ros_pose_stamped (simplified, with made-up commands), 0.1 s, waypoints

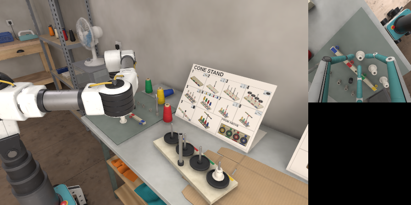R 506 -165 71, 0 0 -100, -31 95 0, 39, tips 0 -26 199, 23 13 199, -23 13 199. Base. Camera 73 -961 630, 55 67 -50, 75 -66 -6
pose: {position: {x: 0.5059, y: -0.1653, z: 0.0715}, orientation: {x: -0.157, y: 0.988, z: -0.002, w: 0.000}}
gripper: {position: 0.0394}
thumb: {thumb_x: 0.0000, thumb_y: -0.0259, thumb_z: 0.1992}
index: {index_x: 0.0229, index_y: 0.0131, index_z: 0.1991}
middle: {middle_x: -0.0229, middle_y: 0.0126, middle_z: 0.1991}
base: {forward: 0.0000, left: 0.0000, turn_left: 0.000}

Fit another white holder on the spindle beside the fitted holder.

pose: {position: {x: 0.5049, y: -0.1623, z: 0.0542}, orientation: {x: -0.157, y: 0.988, z: -0.003, w: 0.000}}
gripper: {position: 0.0382}
thumb: {thumb_x: 0.0000, thumb_y: -0.0258, thumb_z: 0.1992}
index: {index_x: 0.0230, index_y: 0.0132, index_z: 0.1991}
middle: {middle_x: -0.0226, middle_y: 0.0124, middle_z: 0.1991}
base: {forward: 0.0000, left: 0.0006, turn_left: 0.000}
